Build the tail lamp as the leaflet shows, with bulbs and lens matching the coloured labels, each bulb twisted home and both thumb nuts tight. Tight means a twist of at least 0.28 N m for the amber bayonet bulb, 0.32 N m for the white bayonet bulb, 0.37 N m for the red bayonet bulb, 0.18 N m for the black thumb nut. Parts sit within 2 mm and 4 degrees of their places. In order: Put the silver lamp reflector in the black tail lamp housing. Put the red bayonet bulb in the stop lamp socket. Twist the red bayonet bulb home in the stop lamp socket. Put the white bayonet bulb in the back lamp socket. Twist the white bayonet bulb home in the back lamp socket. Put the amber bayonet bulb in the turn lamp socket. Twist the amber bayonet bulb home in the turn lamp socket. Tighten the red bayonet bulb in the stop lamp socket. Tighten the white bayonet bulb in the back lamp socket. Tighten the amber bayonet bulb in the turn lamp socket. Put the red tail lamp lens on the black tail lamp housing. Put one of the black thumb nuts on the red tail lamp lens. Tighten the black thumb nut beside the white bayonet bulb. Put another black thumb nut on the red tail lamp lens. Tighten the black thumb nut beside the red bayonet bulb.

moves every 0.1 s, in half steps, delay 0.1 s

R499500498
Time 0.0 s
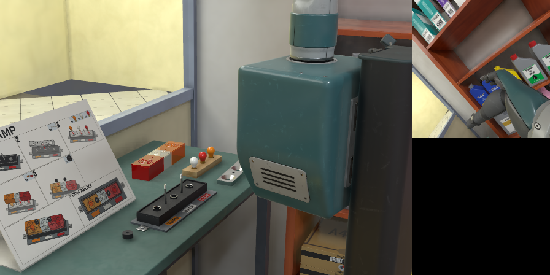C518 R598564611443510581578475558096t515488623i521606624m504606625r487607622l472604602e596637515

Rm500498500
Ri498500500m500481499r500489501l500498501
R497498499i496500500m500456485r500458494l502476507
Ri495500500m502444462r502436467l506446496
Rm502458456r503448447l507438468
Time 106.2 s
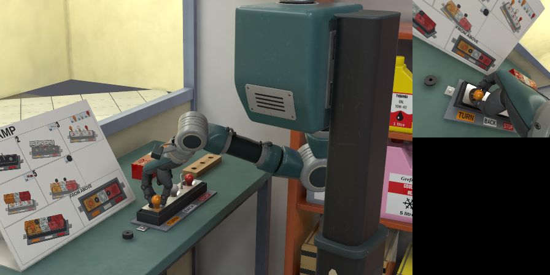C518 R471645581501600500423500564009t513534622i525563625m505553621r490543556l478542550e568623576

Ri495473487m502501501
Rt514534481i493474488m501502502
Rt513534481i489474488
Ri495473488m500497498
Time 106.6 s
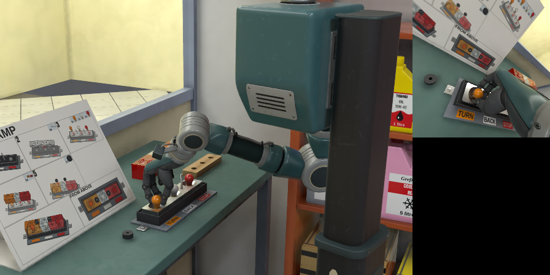C518 R472645581501600501423500564005t515536622i519565625m505547618r490543556l478542550e569623576

Rt513534481i503476490m500497498
R489498492t509526488i499481493m500498499
R483494480497490504500t499510497i492493498m500501501
R479490477497482504500t496500500i494501500m500503502
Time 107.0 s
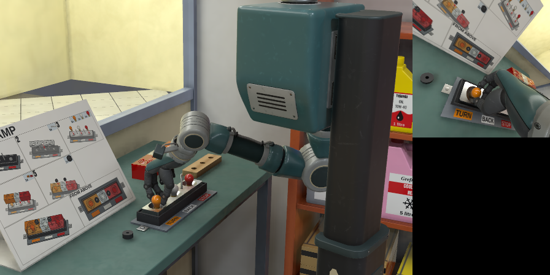C518 R472645582501600501423500564003t519535622i523563625m505544616r490543556l478542550e569623576

R483490480497482504500t499499500i497501500m500504502
R487492484499486503500t502500499i499502500m500505502
R489494483498490501500t502501499i499502500m500506502
Rt502496499i500506499m500514504r500499501l500499501
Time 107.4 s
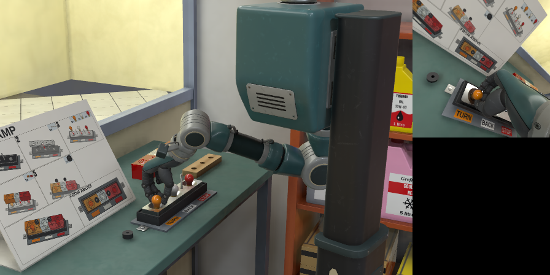C518 R471645581500600501418500557009t514531623i519566626m505544616r490543556l478542550e569622579

Rt502492501i501509500m501524508r500499502l500499503
R488494486499496503500t501490501i504507500m501530509r500498506l500499503
Rt500494501i504503500m502537510r500499504l501498506
Rt499498501i503499500m503532506l501500504
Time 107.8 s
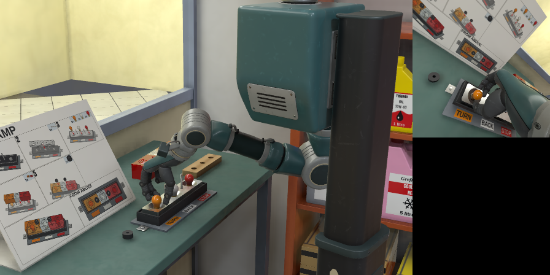C518 R470644580499600500417499555032t516523624i521574625m505566623r490541560l478540553e569622579

Ri502497500m501507502r500498503l500500502
Rm500492500r500498503l500500502
R506500499m499487499r500499503l500500502
R504500500m499491499r500500502
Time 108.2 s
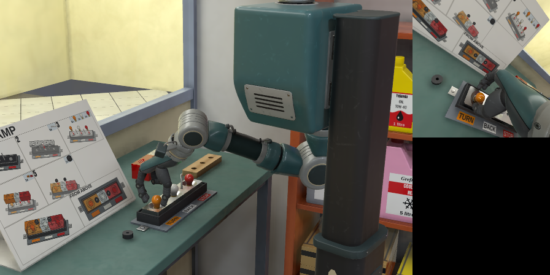C518 R470644579499600500416499555038t515522624i524572625m507577626r490539563l478540557e568622579

R504500500l501500501
Rr500501502
R502500499l500499501
Rl500499501
hold
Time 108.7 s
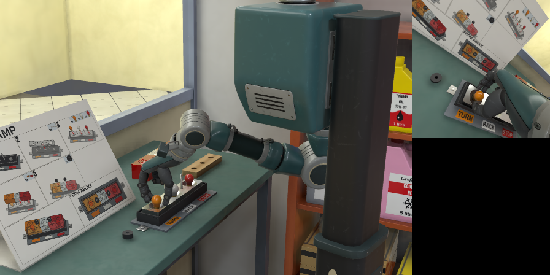C518 R470644580500600500416499555034t515522624i524571625m506571625r490540566l479539559e569622579

Re499494521
Re496484556
Re490474580
Re486466586
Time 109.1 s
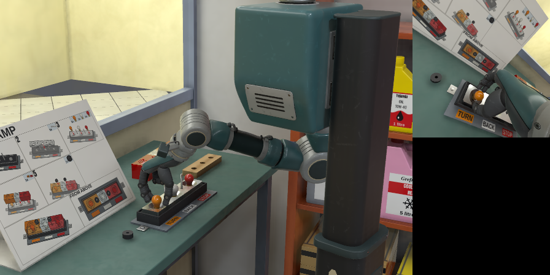C518 R470644580499600501416499555034t515522624i524571625m506571625r490540566l479539560e569620585

Re483460583
Re478458579
Re475456574
R502498499e474452568
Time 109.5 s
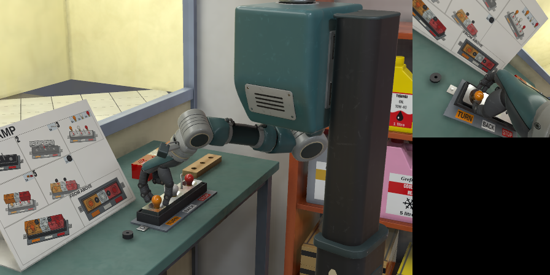C518 R470644580499600500416499555034t515522624i524571625m506571625r490540566l479539560e565612603

Re472448562
Re478460545
R499500498
hold
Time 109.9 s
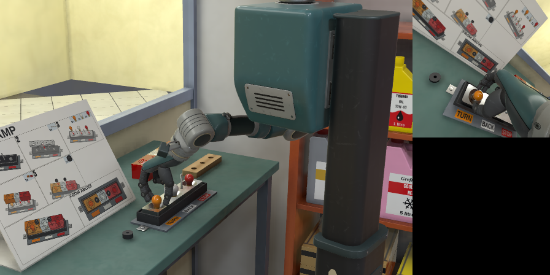C518 R471644580499600500416499555034t515522624i524571625m506571625r490540566l479539560e559603615

hold
hold
R501478497
R501456502502500499500
R497444529511498494500
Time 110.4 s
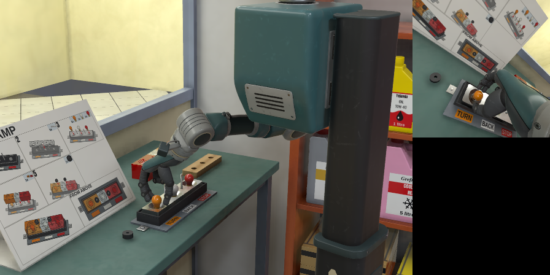C518 R471642580500600500416500554034t515522624i524571625m506571625r490540566l479539560e558602616

R494446557519498488500t500497500i500503500m500503500e475462534
R492462585527496482500t500491500i500509500m500509500e478454541
R493482603532496479500t500486500i500514500m500514500e485454537
R492494610535496480500t500483500i500517500m500517500e493458533
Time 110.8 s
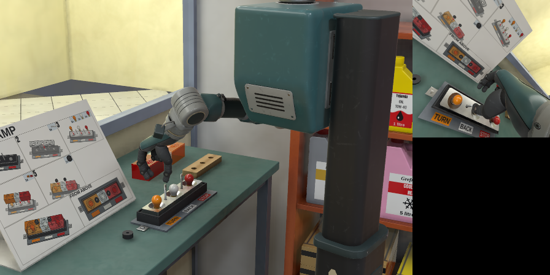C518 R470632592507599513415499553040t515519624i524575625m506575625r490540566l479539560e554595622

R492498610533494481500t500486500i500514500m500514500
R493500612527494483500t500491500
R493500612525496487500
R494500614520496490500
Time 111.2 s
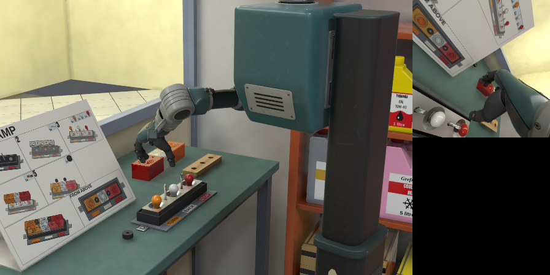C518 R468631618520591535413500549076t515502625i524593625m506592625r490540566l479539560e553587628

R494500614514494493500
R495498615509494495500e519466524
R496498613506494499500e517468520
R496500613503496501500e515474515
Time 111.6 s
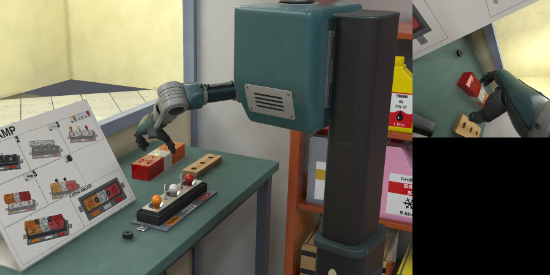C518 R467631644524585546411500546078t515500625i524593625m506593625r490540566l479539560e556580633

R496506608500496500500e510480511
R495516595501496502500e501488506
R498526573501496502500
R500534538
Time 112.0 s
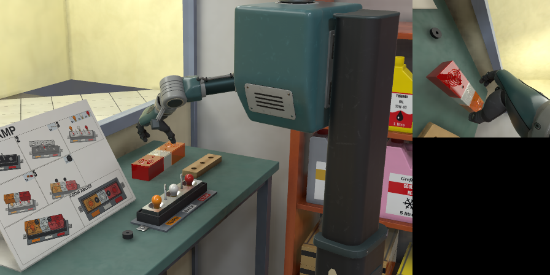C518 R465633668523585548410500544078t515500625i524593625m506593625r490540566l479539560e558576635

R498534510
R499522494
hold
hold
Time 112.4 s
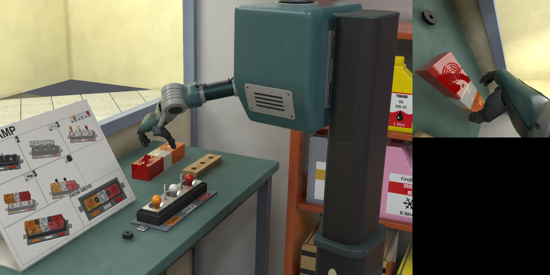C518 R465639673523585548410500543078t515500625i524593625m506593625r490540566l479539560e557577634

hold
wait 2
R498498496
R495498494
R494496492
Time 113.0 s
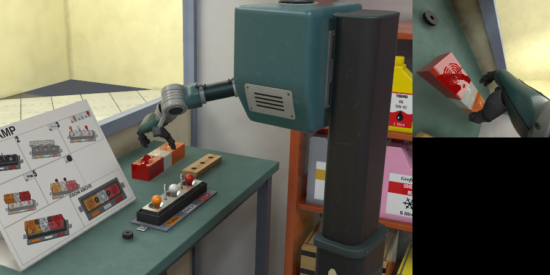C518 R465639673522585548409500543078t515500625i524593625m506593625r490540566l479539560e557578634

R496496493
hold
hold
R501520497
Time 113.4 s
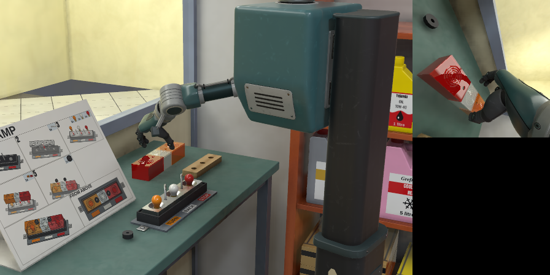C518 R464639672522585548409500542078t515500625i524593625m506593625r490540566l479539560e556578634

R501540497
R501544497
R501536497
R501520497
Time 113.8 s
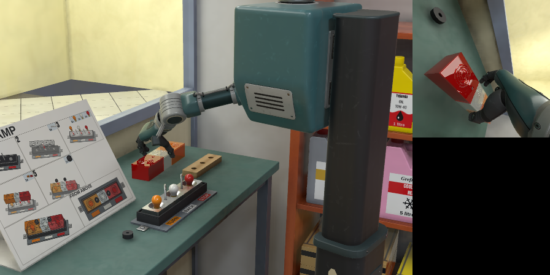C518 R464647672522585548410500543078t515500625i524593625m506593625r490540566l479539560e555581632

hold
hold
hold
Rt500505500i500495500m500494500
Rt500511500i500489500m500489500
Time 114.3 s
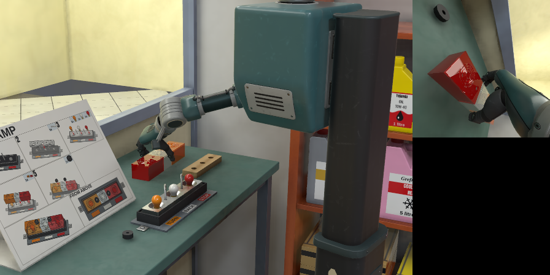C518 R464649672522585548410500543078t515500625i524593625m506593625r490540566l479539560e554582631

Rt500511500i500488500m500488500
Rt500511500i500488500m500488500
Rt500509500i500495500m500495500
Rt500499500i500499500m500499500
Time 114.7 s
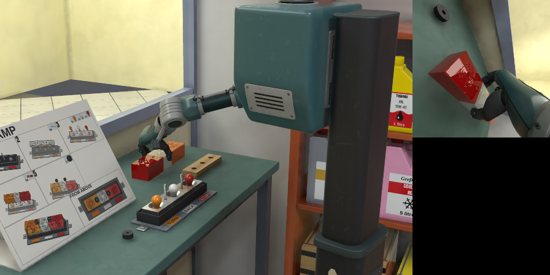C518 R464649672522585548410500543055t515510625i524580626m506580626r490540566l479539560e554582631

Rt500507499i500497499m500497499r500500499l500500499
Rt501515498i499493499m500493498r500500497l501500497
Rt501521497i499491499m500491498
R501494497m500491498r500500497l501501497
R501474497t501521497i499488499m500488498r500500497l501501497
R501448497r500500497
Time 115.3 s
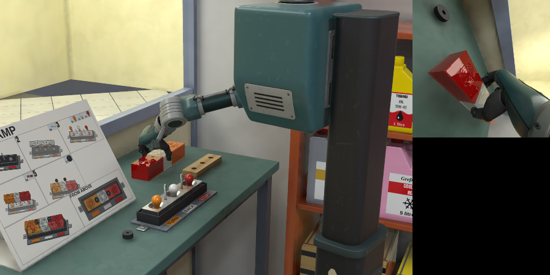C518 R464648672522585548409500542053t515512624i524580625m506580625r490540563l479539556e555582632

R501420497r500500497l500500498
R500398496500496500500r500500497l500500498e514454527
R506390481499484498500
R514396461499468498500r500501497l500501498
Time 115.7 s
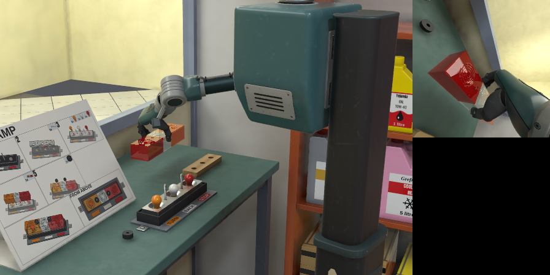C518 R464630671521585549408499540053t516512624i524579625m506579625r490540559l479540553e558575636

R526420432500442500500
R535446407500420500500
R542474395497408499500r499501499l500501499
R541490393497404499500e587446502
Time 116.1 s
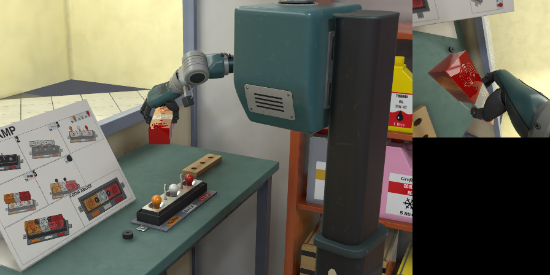C518 R470615656497584553400500493053t516512624i524579625m506579625r491541557l479541552e574565640

R536498405498414501500e562444502
R530500419498426501500r500502499e538456500
R527500427497432499500e527468500
R525498431497432499500
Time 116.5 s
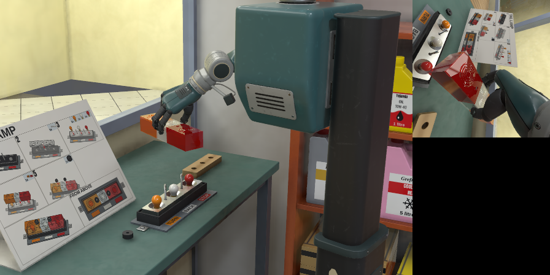C518 R476615637467585542422501437053t516512624i524579625m506579625r490542556l478542551e588555640

R521498433498434501500
R520500431498432501500e504522495
R521500424498420501500e487538496
R522500416497404499500
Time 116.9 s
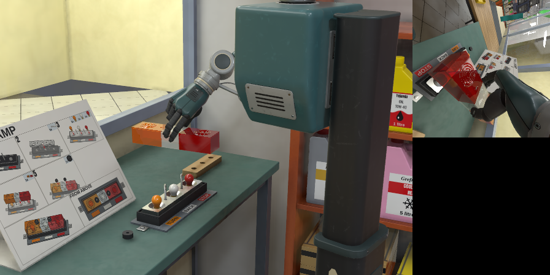C518 R481615621451585520463501407053t516512624i524579625m506579625r490543556l478542551e590554640

R517498419497398499500
R507498427498396501500
R494500445500396500500e386522505
R482504462499398498500e367516500
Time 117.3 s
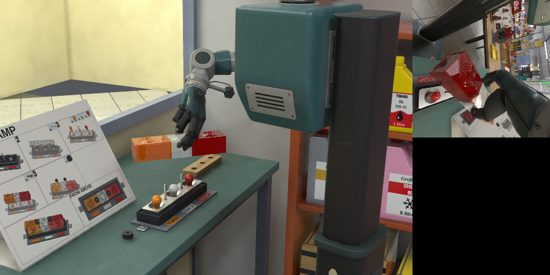C518 R484615604450584480537500407053t516512624i524579625m506579625r490543556l478542551e578562641

R475526474499406498500e365520487
R475554479499420498500e379526475
R485574485502450499500e419530475
R495582491502478499500e459534478
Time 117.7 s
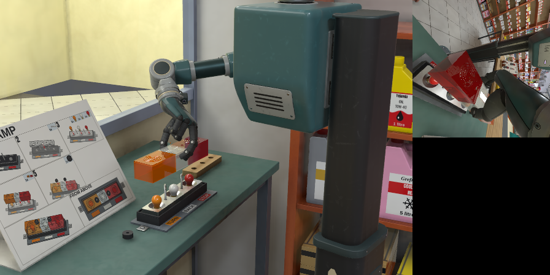C518 R480622598472584454585500448053t515512624i524579625m506579625r490543556l478542551e551566638

R503570496e483530484
R502550499e490520489
R501526497
R500510496
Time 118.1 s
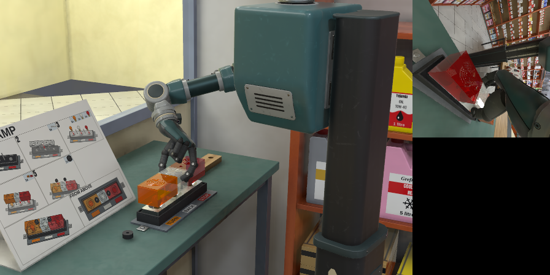C518 R480636598474585453588500452053t516512624i524579625m506579625r490543556l478542551e546572635

hold
hold
R502504499499500503500
R504510498498500505500
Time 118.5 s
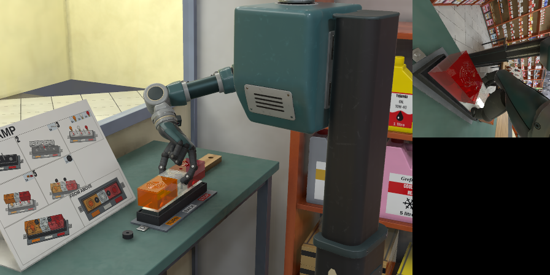C518 R480637598474585453588500452053t516512624i524579625m506579625r490543556l478542551e545572634

R504512498498500505500
R503508496498500505500
R501506497
R501506497
